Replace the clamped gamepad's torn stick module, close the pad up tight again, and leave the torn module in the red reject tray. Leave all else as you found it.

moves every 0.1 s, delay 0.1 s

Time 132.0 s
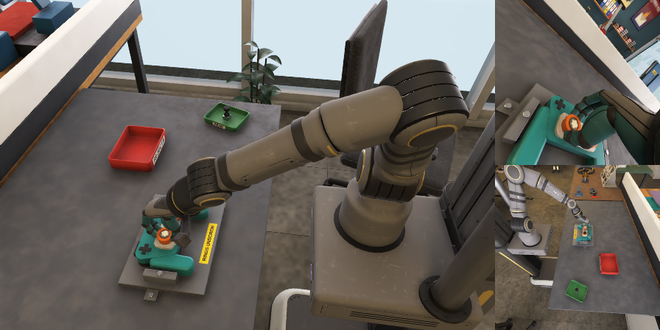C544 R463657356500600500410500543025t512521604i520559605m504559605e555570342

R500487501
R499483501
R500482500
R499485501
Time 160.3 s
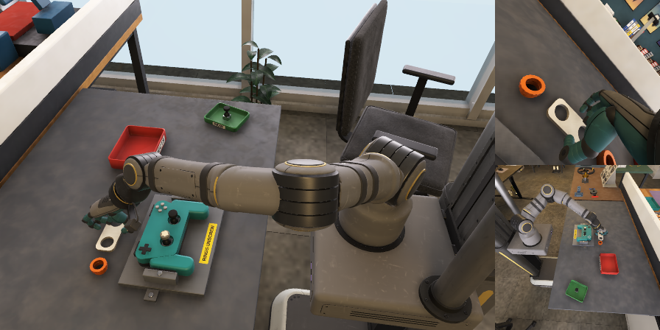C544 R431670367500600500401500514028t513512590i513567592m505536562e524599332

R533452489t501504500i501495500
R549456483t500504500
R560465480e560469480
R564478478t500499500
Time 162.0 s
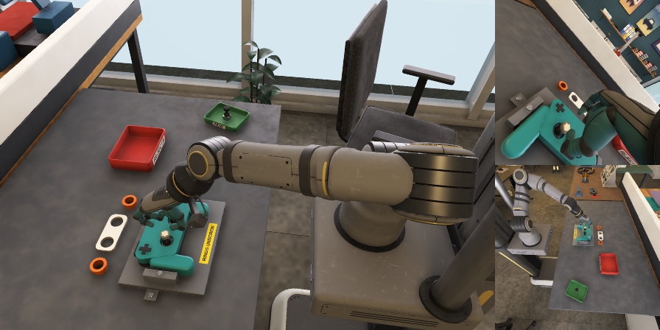C544 R463654356500600500401500515019t514517590i514561591m505537563e557584323

R499517502
R499518501e493503500
R499516501e494503499
R500512501
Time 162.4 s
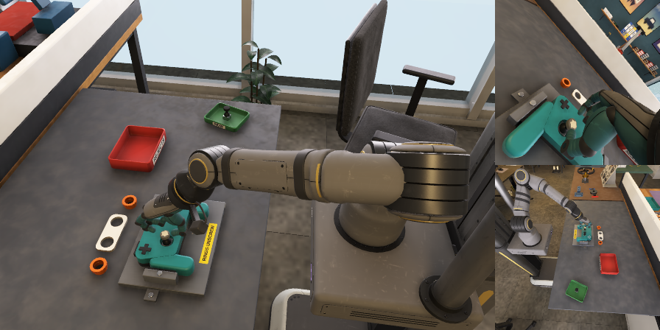C544 R463659356500600500401500515019t514517590i514561591m505537563e555584323

R500508501
hold
hold
Rt500503500i500497500
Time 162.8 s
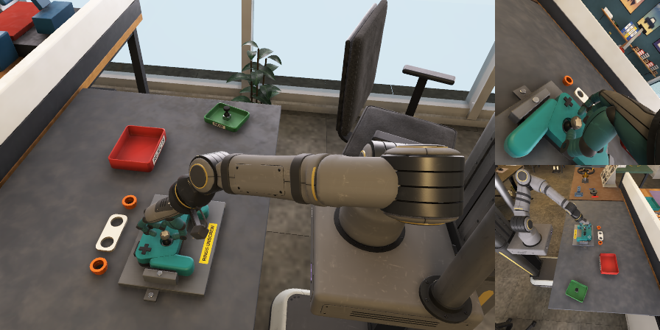C544 R463661356500600500401500515019t514517590i514561591m505537563e554585323

Rt500505500i500495500
Ri501495500
Rt500503500i501495500
Rt500502500i500495500
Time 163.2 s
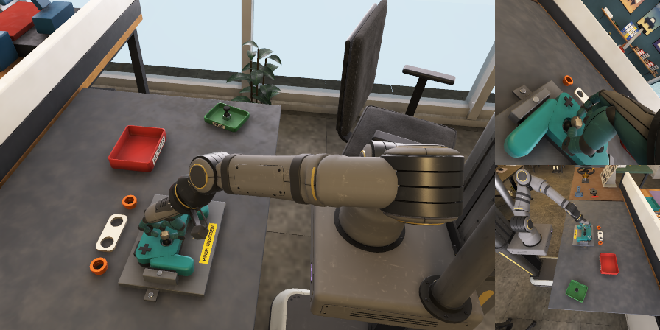C544 R463661356500600500401500515012t514522590i515556592m505537563e554585323

Rt500502500i500495500
Rt500502500i500495500
Rt500499500i500499500
Rt501503499i501497498m500500499
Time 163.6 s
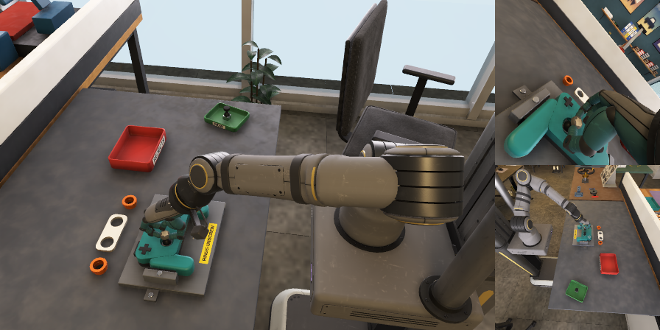C544 R463661356500600500401500515009t514523591i515552592m505537563e554585323

Rt501507497i502493496m500500497
Rt501510496i502490495
Rm500500497
Rt501510496i501490495m500500497
hold
Rt501510496m500500497
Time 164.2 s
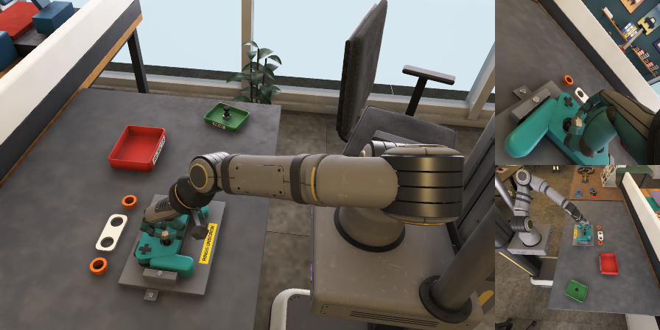C544 R463661356500600500401500515006t515525590i515550591m505537558e554585323

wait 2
R500497501m500500498
R500494501
R500490501
R500484501m500501498
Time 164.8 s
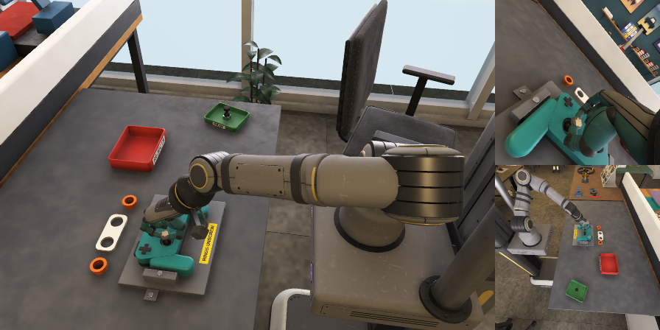C544 R463661356500600500401500514006t515525591i515550592m505537554e554585323

R499479501
R500476501t501512494i502489494
R500477501
R500479501
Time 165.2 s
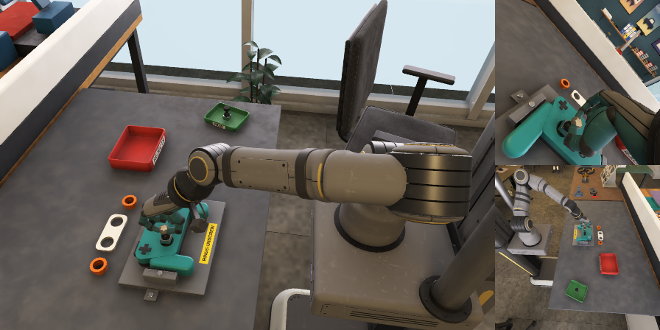C544 R463655356500600500401500515006t515525590i515550591m505538553e557584323

R500483501
R500488501
R499492501
hold
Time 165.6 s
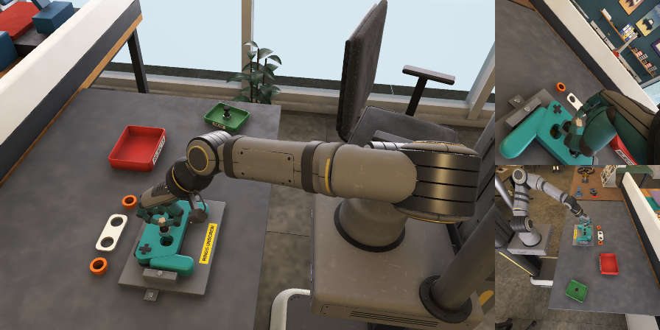C544 R463650356500600500401500515006t515525590i515550591m505538553e558583323

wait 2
R500500501
hold
R500500502
R497499509
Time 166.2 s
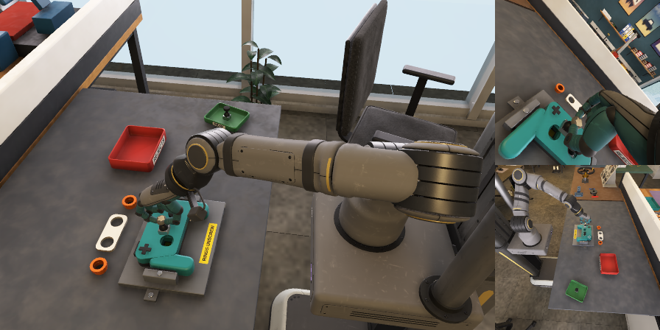C544 R463649356500600500401500515006t515525590i515550591m505538553e558583323

R493498518500502500500
R486498535500504500500e475497511
R479499552500505500500e463497517
R474499566500507500500e453498525
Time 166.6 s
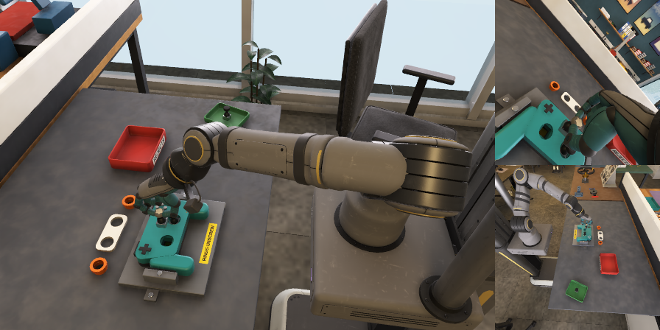C544 R460649364500600500402500517006t515525590i515550591m505538553e552583325

R470499575500507500500e447500531
R469499579500508501500e446504535
R469499580500508501500
R469500580500508501500
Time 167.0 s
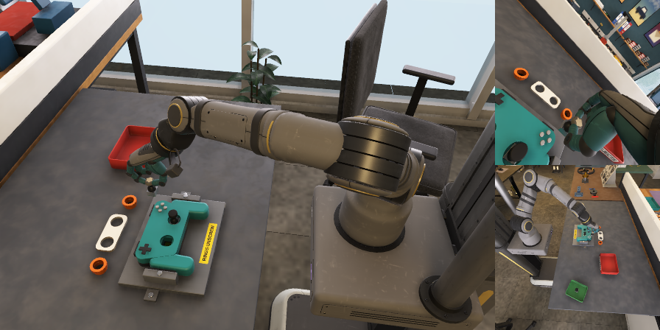C544 R450649387501600500403500525006t515526590i515550591m505538553e536583335

R469500581500508500500
R469501581500508500500
R469503581500508501500
R470509578500508501500
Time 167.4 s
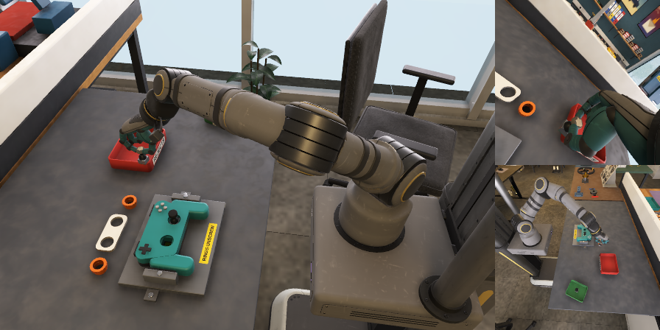C544 R441649411501600500406501533006t515526590i515550591m505538553e520589350

R472515573500508501500
R477519560500506501500
R483519545500505501500
R490514527
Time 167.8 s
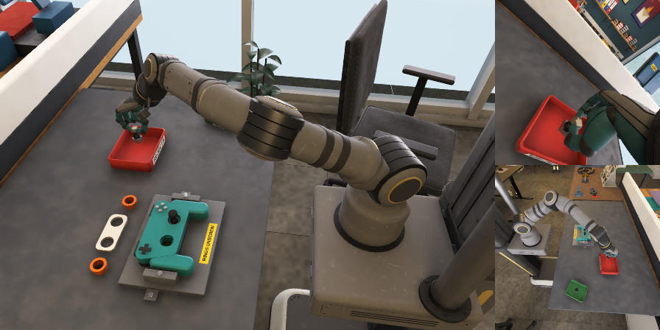C544 R433653431501600500408501540006t515526590i515550591m505538553e511598365

hold
hold
hold
hold
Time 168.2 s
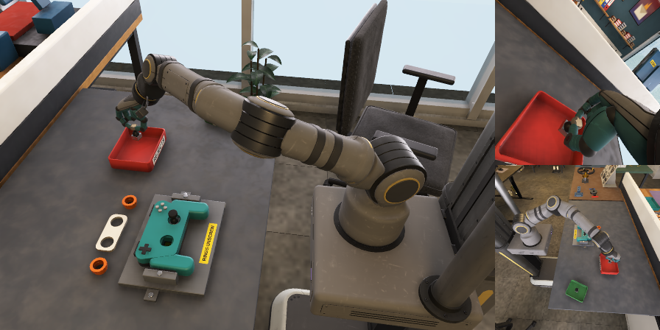C544 R432655434500600500409500541006t515526590i515550591m505538553e510600368

hold
R500502500
R500504500
R500509500
R500513500
R500517500
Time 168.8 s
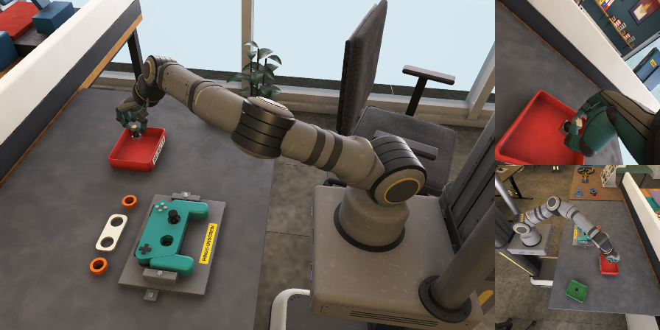C544 R432657434500600500409500541006t515526590i515550591m505538553e509601368

R500519500
R501520500
R501519500
R501516500
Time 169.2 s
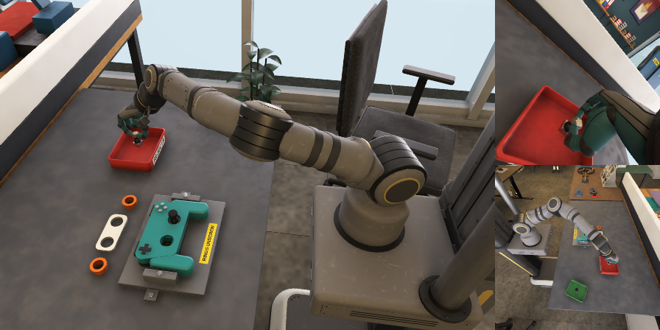C544 R432663434500600500409500541006t515526590i515550591m505538553e509603368

R500512500
hold
hold
hold
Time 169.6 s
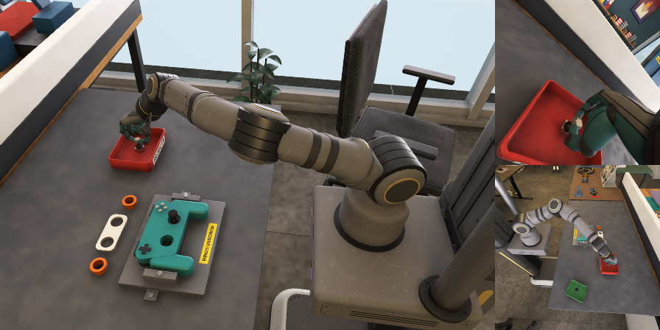C544 R432666433500600500409500541006t515526590i515550591m505538553e508604368

Rt501508497i502491496
Rt500503499i500497499
Rt500499500i499500500
Rt500499500i499501500
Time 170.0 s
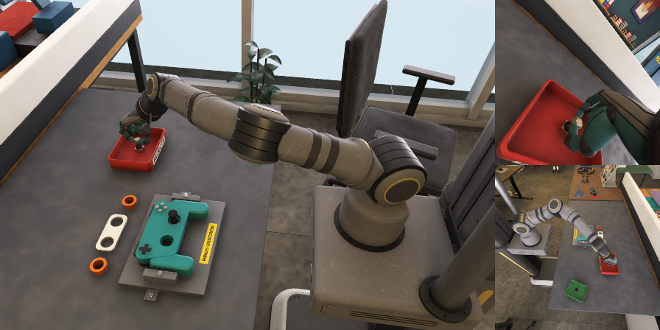C544 R432666433500600500409500541007t515525590i515551592m505538553e508604368

Rt500498500i500501500
Rt500497500i500502500
Rt499494500i499507500m500500501
Rt499492499i499511499m500499505
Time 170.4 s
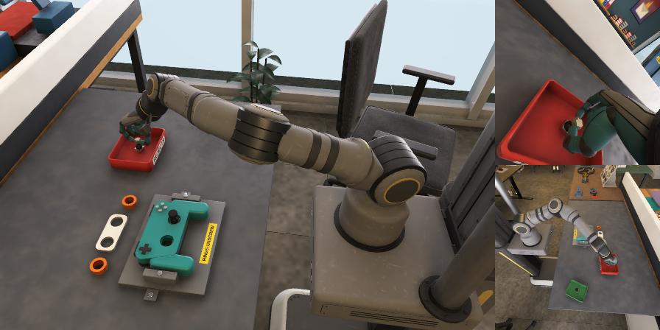C544 R432667433500600500409500541013t514521590i515554592m505538553e508604368

Rt499495500i499508499m500498506
Ri500503500m500499506
Rt500501500m500500505
Rt500501500
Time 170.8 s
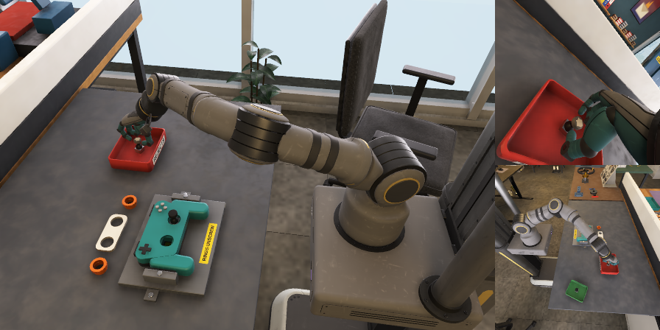C544 R432667433500600500409500541020t513516590i514562591m505536560e508604368

hold
Rm500500501
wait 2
R500492500
R501483501
R504471503
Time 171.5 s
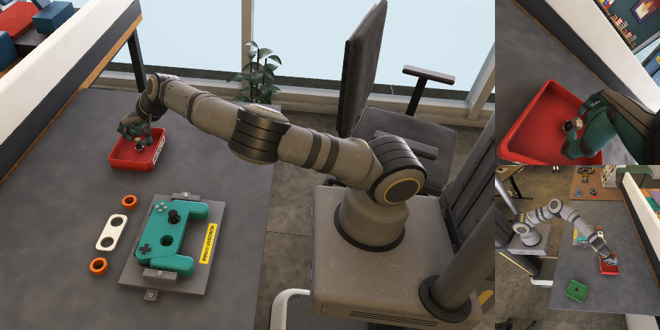C544 R432666433500600500409500541019t513517590i514561592m505536562e508604368

R510463506
R524465514500501500500
R539471524500502500500
R554482533500503500500
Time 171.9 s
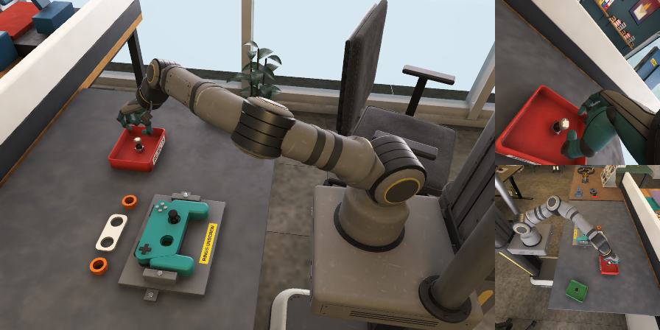C544 R436656436500600500409500541019t513517590i514561592m505536562e511598368

R564490539500504500500
R570496542e511482509
R573500543499504499500e500500507
R571502541499504499500e482533503
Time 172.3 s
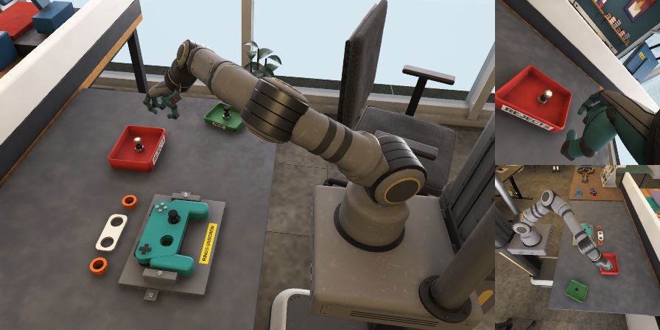C544 R455652447499600500410499544019t513517590i514561592m505536562e514591370

R556501531500503499500e476546500
R533498518e481539498
R514497508e490523499
R505498503
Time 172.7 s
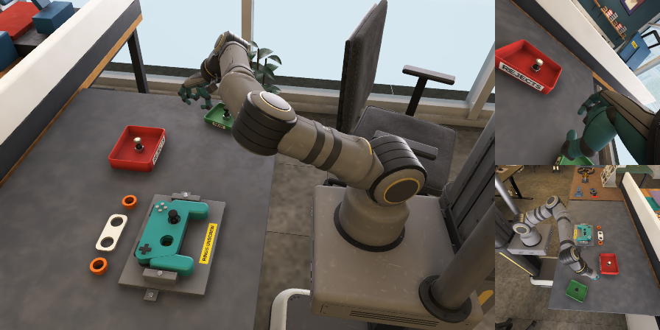C544 R471653456500600500412500547019t513517590i514561592m505536562e509603370

hold
hold
hold
hold
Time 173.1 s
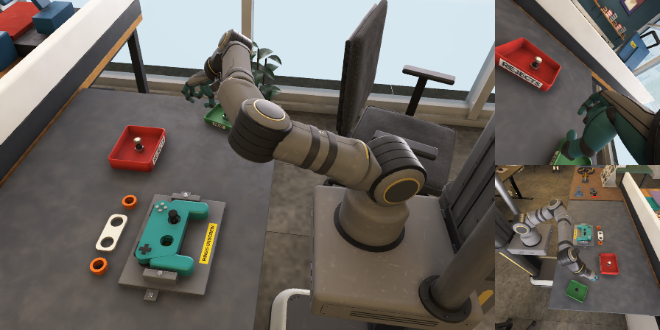C544 R472653457500600500412500547019t513517590i514561592m505536562e508604370

hold
hold
R499500500
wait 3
R503500501500505500500
R506500503500513500500e502496492
R512500507500526500500e502496485
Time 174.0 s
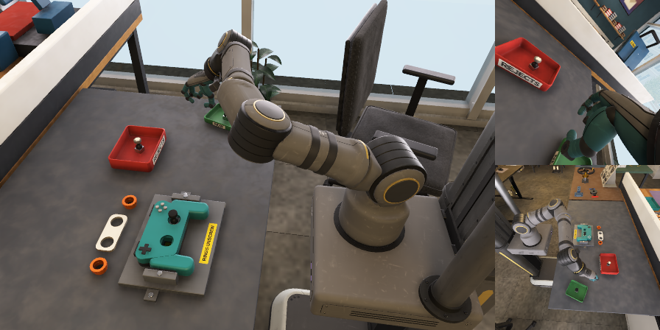C544 R472653457500600500414500551019t513517590i514561592m505536562e508604369

R518500510500540500500e503496480
R523500513500551500500e502500478
R526500515501559500500e502500481
R528500517501563500500e500504487
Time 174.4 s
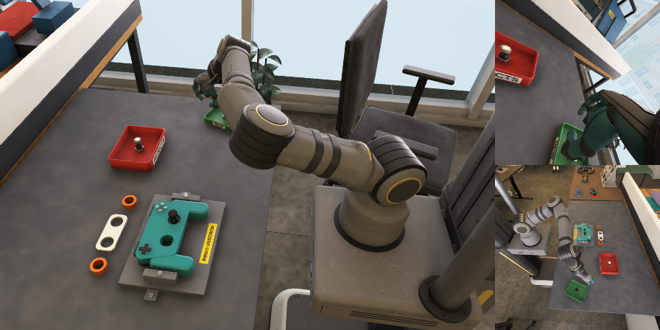C544 R478653460501600499446501584019t513517590i514561592m505536562e509603364

R528501517502564500500e497508496
R527506517502562500500e495512505
R525511516502558499500e494513513
R521514513502547499500e495510516
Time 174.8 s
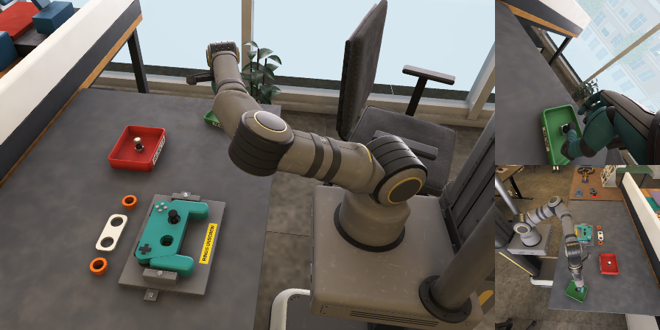C544 R486655465500600499508501600019t513517590i514561592m505536562e508605364

R516513510502534499500e496507515
R509509506501521500500e498504510
hold
R502502502
